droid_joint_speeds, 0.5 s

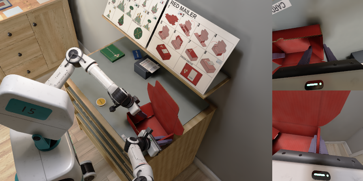R joints 115 24 -129 115 -145 62 -66, 597 -97 38, 83 4 -55, 5 -100 0, 9. L joints 116 28 -112 105 -99 69 -98, 545 108 55, 48 2 -88, -5 100 0, 51. Torso joints 209. Base. Camera 188 -565 1190, 27 57 -78, 90 -44 -1

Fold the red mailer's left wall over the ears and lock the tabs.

[0.00, 0.00, 0.00, 0.00, 0.00, 0.00, 0.00, 0.95, -0.14, 0.06, -0.31, 0.38, -1.34, 0.03, 0.83, 0.61, 0.000, 0.000, 0.000, 0.000]
